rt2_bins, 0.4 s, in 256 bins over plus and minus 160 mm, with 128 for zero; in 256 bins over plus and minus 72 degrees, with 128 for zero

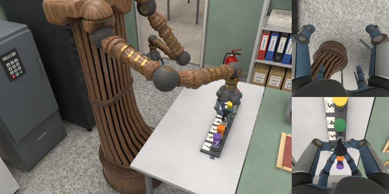R 718 -36 973, 0 1 -100, 71 -71 -1, 36, tips 0 -27 177, 28 0 177, 0 29 178, -28 1 177. L -49 550 750, 0 0 -100, 38 93 0, 195, tips 0 110 179, 110 0 179, 0 -110 179, -110 0 179. Base. Camera 880 -1167 1937, -41 68 -61, 88 47 -6

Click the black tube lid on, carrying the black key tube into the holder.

0 126 127 120 128 128 128 228 128 128 128 128 128 128 128 128 128 128 128 128 128 128 128 128 128 128 0 128 128 128 128 128 128 128 128 128 128 128 128 128 128 128
